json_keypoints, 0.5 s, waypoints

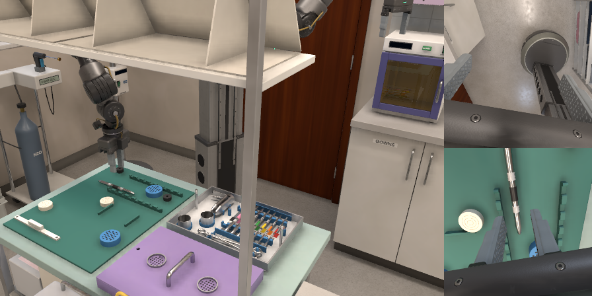R 99 -570 98, 0 0 -100, -53 85 0, 32. L 399 411 510, 0 0 -100, 0 -100 0, 110. Base. Camera 1314 -957 760, -75 50 -43, 55 83 1
{"right": {"points": [98.7, -570.6, 218.5, 112.2, -592.1, 98.4, 84.9, -548.2, 98.6]}, "left": {"points": [398.8, 411.4, 630.4, 398.9, 346.4, 510.4, 398.8, 476.4, 510.4]}, "base": [0.0, 0.0, 0.000]}

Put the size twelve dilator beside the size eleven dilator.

{"right": {"points": [65.1, -591.6, 217.5, 77.0, -617.1, 97.5, 53.4, -566.0, 97.5]}, "left": {"points": [399.6, 411.6, 630.0, 399.7, 346.6, 510.0, 399.5, 476.6, 509.9]}, "base": [0.1, -0.1, 0.000]}
